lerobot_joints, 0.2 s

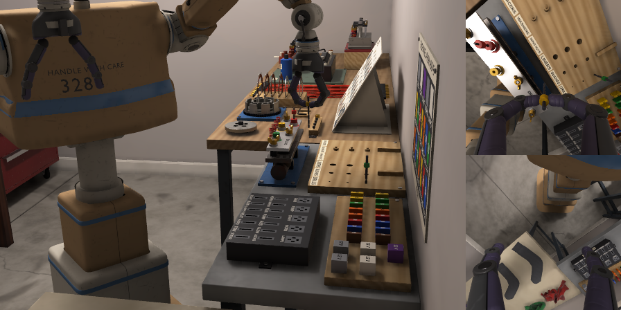R joints 157 19 -112 116 -62 56 99, 279 -153 1175, 0 0 -100, 0 100 0, 126, tips 0 -74 146, 0 74 147. L joints 124 -4 100 120 67 24 -16, 271 492 1024, 1 0 -100, 98 21 1, 8, tips 0 14 129, 0 -11 130. Torso joints 514. Base. Camera 1426 -536 1403, -79 53 -31, 57 82 -3
{"right_j1.pos": 156.5, "right_j2.pos": 18.7, "right_j3.pos": -112.2, "right_j4.pos": 115.6, "right_j5.pos": -61.6, "right_j6.pos": 55.7, "right_j7.pos": 98.9, "right_grip.pos": 100, "right_thumb_x.pos": 0.0, "right_thumb_y.pos": -74.4, "right_thumb_z.pos": 146.1, "right_index_x.pos": 0.0, "right_index_y.pos": 73.7, "right_index_z.pos": 146.7, "left_j1.pos": 124.2, "left_j2.pos": -4.1, "left_j3.pos": 99.6, "left_j4.pos": 119.6, "left_j5.pos": 66.9, "left_j6.pos": 24.2, "left_j7.pos": -15.5, "left_grip.pos": 7, "left_thumb_x.pos": 0.0, "left_thumb_y.pos": 13.9, "left_thumb_z.pos": 129.3, "left_index_x.pos": 0.0, "left_index_y.pos": -11.0, "left_index_z.pos": 130.1, "t1.pos": 513.9, "forward.pos": 0.0, "left.pos": 0.0, "turn_left.pos": 0.0}

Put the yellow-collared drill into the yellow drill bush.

{"right_j1.pos": 156.6, "right_j2.pos": 18.7, "right_j3.pos": -112.2, "right_j4.pos": 115.6, "right_j5.pos": -61.6, "right_j6.pos": 55.7, "right_j7.pos": 98.9, "right_grip.pos": 100, "right_thumb_x.pos": 0.0, "right_thumb_y.pos": -74.4, "right_thumb_z.pos": 146.1, "right_index_x.pos": 0.0, "right_index_y.pos": 73.6, "right_index_z.pos": 146.8, "left_j1.pos": 127.2, "left_j2.pos": -2.4, "left_j3.pos": 91.9, "left_j4.pos": 130.2, "left_j5.pos": 64.6, "left_j6.pos": 26.6, "left_j7.pos": -31.0, "left_grip.pos": 0, "left_thumb_x.pos": 0.0, "left_thumb_y.pos": 6.7, "left_thumb_z.pos": 125.3, "left_index_x.pos": 0.0, "left_index_y.pos": 0.2, "left_index_z.pos": 124.0, "t1.pos": 513.7, "forward.pos": 0.0, "left.pos": 0.0, "turn_left.pos": 0.0}
